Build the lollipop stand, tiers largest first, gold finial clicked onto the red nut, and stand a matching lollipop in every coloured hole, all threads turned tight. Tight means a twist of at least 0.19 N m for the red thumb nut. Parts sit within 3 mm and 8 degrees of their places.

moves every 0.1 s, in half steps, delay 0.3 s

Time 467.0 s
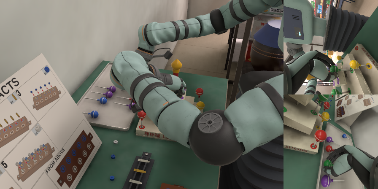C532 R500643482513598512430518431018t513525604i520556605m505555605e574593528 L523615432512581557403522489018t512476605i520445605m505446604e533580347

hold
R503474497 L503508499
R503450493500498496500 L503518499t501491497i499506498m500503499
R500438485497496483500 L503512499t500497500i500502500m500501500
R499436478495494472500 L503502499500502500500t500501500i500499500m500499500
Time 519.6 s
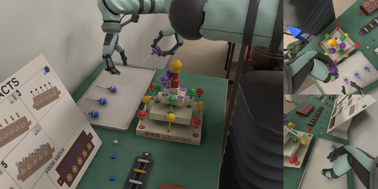C532 R483620478537593509440531426032t513517605i520562605m505562606e548574517 L515591460429570513431428508018t513478604i520447605m506446605e525540387

R489552519503504523500 L528462482487526481500
R497530507502502514500 L531468479486528478500
R500508500 L534480478486528478500
L533500480487526481500
L530518483487526481500
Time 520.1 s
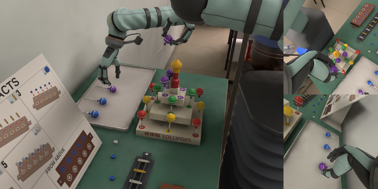C532 R476635486514598511431518430032t513517605i520562605m505562606e554582519 L522581456446582518425443534018t513478604i520447605m506446605e526533387

L524530486485528480500
L518538489485528480500
L516540490488526479500
R503496497 L513540491487526481500
L510542493490524484500
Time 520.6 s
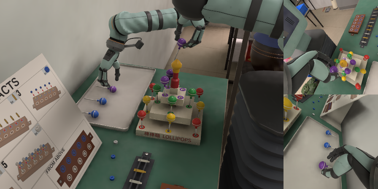C532 R476636486512599512431517430032t513517605i520562605m505562606e555583519 L531584452468593518428464560018t513478604i520447605m506446605e526534389

L506540496492518488500
L503522497496508494500
L503504497498502499500
hold
hold
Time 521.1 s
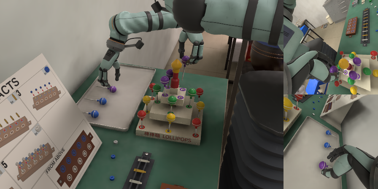C532 R476636486512599512431517430032t513517605i520562605m505562606e555583519 L534597450489599511440484579018t513478604i520447605m506446605e528542394

Lt500488497i499505499m499508496
L501498498
hold
hold
hold
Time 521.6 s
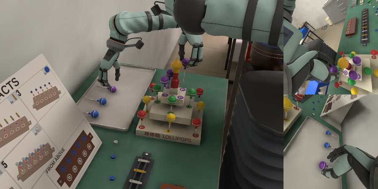C532 R476636486512599512431517430032t513517605i520562605m505562606e555583519 L534597450489599511441484579018t513478604i520447605m505446605e528542394

R503512497500496500500 L501508498498500495500
R504526495502494501500 L501518498496500489500
R503528497502496501500 L501520498
R503522499t500503500i500497500m500497500 L501518498
R503512497t500505500i500495500m500494500 L501518498500500500500
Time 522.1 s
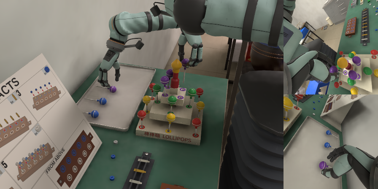C532 R476638486512599512432517429032t513517605i520562605m505562606e555584518 L534599450492599510440487579018t513478604i520447605m505447605e529544395

Rt500505500i500495500 L503516497
R503498499t500505500i500495500m500494500 L503508497
Rt500505500i500495500m500495500 Lt499487497m500506498
Rt500501500i499499500m500499500
Rt500506498i499498499m500497498
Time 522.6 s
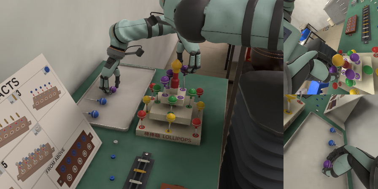C532 R476643486512598513433517428023t513521605i520557605m505557606e555585516 L534603450494599509440489579018t513478604i519447605m505447604e529547396

Rt500511496i499496498m500495497
Rt500510497i500497499m500496498
R501496498i500496499m500495498
hold
hold
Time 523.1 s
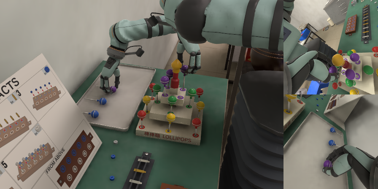C532 R476643486512598513433517428019t513523604i520554605m505555605e555585516 L534604450494599509440489579018t513478604i519448605m505448604e529547396

R501496498
L501502498
L501490498
R501496498 L502476496
L503466497
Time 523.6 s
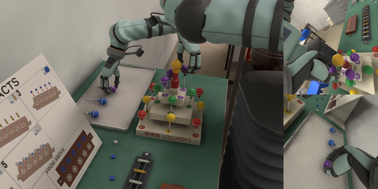C532 R476643486512598513433517428018t513523604i520554605m506555605e555585516 L534604450494599509440489579018t513478604i519448605m505448604e529547396

L503464497
L503476497
hold
hold
hold
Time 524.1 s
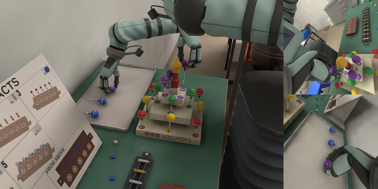C532 R476643486512598513433517428018t513523604i520554605m506555605e555585516 L534598450494599509440489579018t512478604i519447605m505447605e529542395

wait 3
R503496499
L501496498500504500500
L501486498500514500500e504476511
L502482496499518502500e505464513
L503488497e504480506
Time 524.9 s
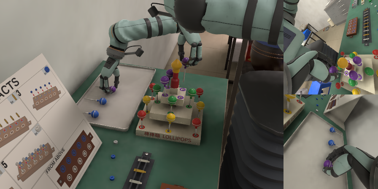C532 R476643486512598513433517428018t513523604i520554605m506555605e555585516 L534597450494599509440489579018t512478604i519447605m505447605e529542395

hold
hold
hold
hold
hold
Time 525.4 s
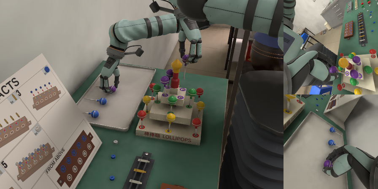C532 R476643486512598513433517428018t513523604i520554605m506555605e555585516 L534595450494599509447489584018t512478604i519447605m505447605e529537397

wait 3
L502500496500512500500
L502504495500524500500
L502504495500526500500
Rt501509498 L502504496500526500500
L502504496500526500500e502500505
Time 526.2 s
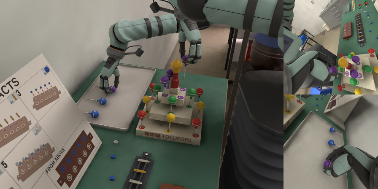C532 R476643486512598513433517428018t513523604i520554605m506555605e555585516 L534595450495599509453489588018t512478604i519447605m505447605e529537397

L502504495500524500500e502494505
L500500496500514500500
hold
L503498497
hold
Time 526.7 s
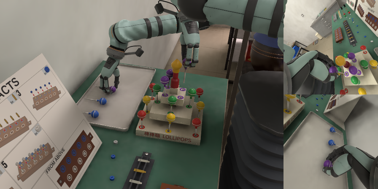C532 R476643486512598513433517428018t513523604i520554605m506555605e555585516 L534597449497599510475490596018t512478604i519447605m505447605e530537398

Lt501487496i499505498m501506498
hold
hold
hold
L501508498
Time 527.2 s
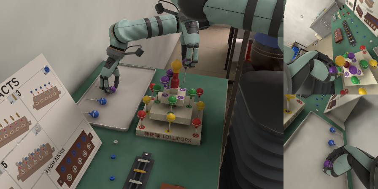C532 R476643486512598513433517428018t513523604i520554605m506555605e555585516 L534597449497599510475490596018t512478604i519447605m506447605e530537398

L501520498498502499500
L501522498
L502520496500500500500
L502518496
L503516497
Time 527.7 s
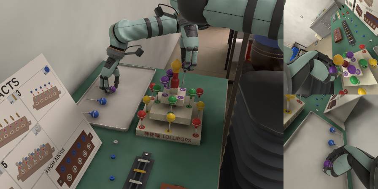C532 R476643486512598513433517428018t513523604i520554605m506555605e555585516 L534600449498600509476491597018t512477604i519447605m506446605e530539398

L503508497
Lt502487497
hold
hold
L499496497
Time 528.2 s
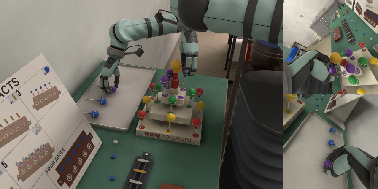C532 R476643486512598513433517428018t513523604i520554605m506555605e555585516 L534604449498600509475490596018t511478604i519448604m506447605e530543399

L499486497
L501484498501500494500
L503488499501500487500
L502496496
L502504496
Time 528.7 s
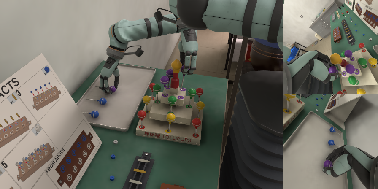C532 R476643486512598513433517428018t513523604i520554605m506555605e555585516 L534602449499600509475491597018t512478604i519448604m506447605e530542398

hold
hold
hold
hold
hold
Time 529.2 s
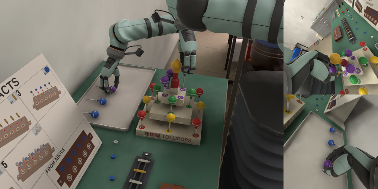C532 R476643486512598513433517428018t513523604i520554605m506555605e555585516 L534603449504599510475492596018t512478604i519448604m506446605e530542398

Lt503487497i499504499m499507498
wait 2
L503498499498500499500
L503498499495500498500
L503500499t500488496
L503502499
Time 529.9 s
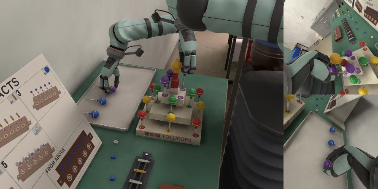C532 R476643486512598513433517428018t513523604i520554605m506555605e555585516 L534603449504599509475492596018t514477604i519447605m506447605e530542398

L502502496
L502502496
L503502499t499488497
L503502499
hold
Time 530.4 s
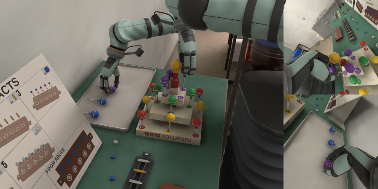C532 R476643486512598513433517428018t513523604i520554605m506555605e555585516 L534604449505600507475494597018t514477604i519447605m506447605e531542400

hold
hold
L502510496
L502518496t499491498i500504499m500505498
L503512499500502500500t500497499i500501499m500502499
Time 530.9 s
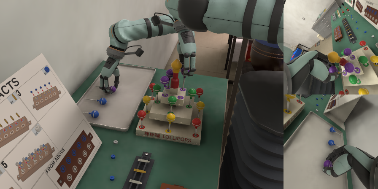C532 R476643486512598513433517428018t513523604i520554605m506555605e555585516 L534605449505600507475494597018t513477604i519447605m506447605e531543400

R503492499 Lt500501500i500499500m500499500
R503468499499498497500 Li500498500m500499500
R502440496498498495500 L502492496t500501500i500498500m500498500
R502416496495494482500 L501474498503498503500t500502500i500497500m500498500
R502400495493488473500 L500458500505494504500t500505500i500495501m500493500
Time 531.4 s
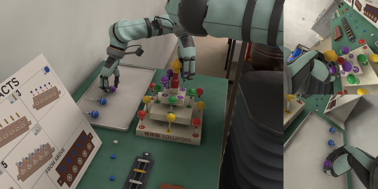C532 R476642486512598513433518428018t513523604i520554605m506555605e555585516 L534608449505600507476495597021t513479604i519446605m506445606e531546400

R510396487492486468500t502511497m499494498 L498462505509486509500t500504500
R523400478491486465500t502512497i499495499m499493498 L497474512514476513500t500502500i500496500
R541412462490486465500t502513497 L498484519516472514500m500499500
R556430448491486465500 L499490522516470514500
R569454439492486464500t500513497 L498492523518470514500i501499500
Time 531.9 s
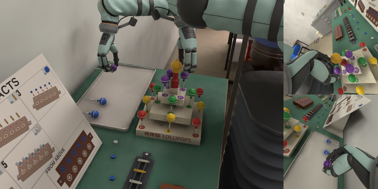C532 R478618484531594509444526421018t514523604i520554605m505555605e547573516 L533601451499599512468488594031t513483604i519440606m506439606e530541398

R576474433490486463500i499494498 L496496523518472514500
R570488437491488467500 L496498523518472514500
R561496446493490473500 L495498522518470514500
R536498468 L489498519518470514500
R514498489498498495500 L486498518515472515500
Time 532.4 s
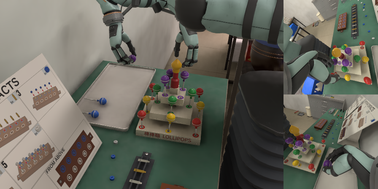C532 R497605468561579508467534412018t514524605i520554605m505554605e543567514 L531599459478594526445466576032t513483604i520438605m506438606e529542396

Rt500511497i499496499m500494498 L483498512515472515500
Rt499509497i500497499m500495498 L481498507518472514500
L479498502518472514500
L477498496518472514500
L476500494518470514500
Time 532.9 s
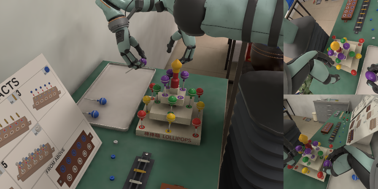C532 R502605464566575508472534410018t514524605i520554605m505555605e543568513 L526599464459586531434449555032t513483604i520438605m506438606e528543394

L477500492517470516500
L477498492515472515500
L477500492516472514500
L478502495518472514500
L476502494517472516500
